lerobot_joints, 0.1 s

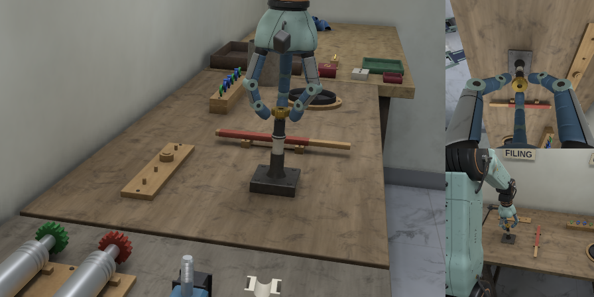R joints 26 18 110 7 44 20, 392 -192 926, 0 1 -100, 64 -77 0, 34, tips 0 -25 147, 21 13 146, -22 13 147. Torso joints 240. Camera 643 634 1168, -18 -92 -34, -98 18 4
{"j1.pos": 25.7, "j2.pos": 17.8, "j3.pos": 110.0, "j4.pos": 6.7, "j5.pos": 43.8, "j6.pos": 20.0, "grip.pos": 24, "thumb_x.pos": 0.0, "thumb_y.pos": -24.6, "thumb_z.pos": 146.5, "index_x.pos": 21.3, "index_y.pos": 12.7, "index_z.pos": 146.4, "middle_x.pos": -22.0, "middle_y.pos": 12.9, "middle_z.pos": 146.9, "t1.pos": 239.6}

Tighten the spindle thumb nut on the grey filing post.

{"j1.pos": 25.6, "j2.pos": 18.0, "j3.pos": 109.7, "j4.pos": 6.5, "j5.pos": 44.2, "j6.pos": -9.8, "grip.pos": 24, "thumb_x.pos": 0.0, "thumb_y.pos": -24.7, "thumb_z.pos": 146.5, "index_x.pos": 21.0, "index_y.pos": 13.0, "index_z.pos": 146.4, "middle_x.pos": -21.9, "middle_y.pos": 12.9, "middle_z.pos": 147.0, "t1.pos": 239.6}
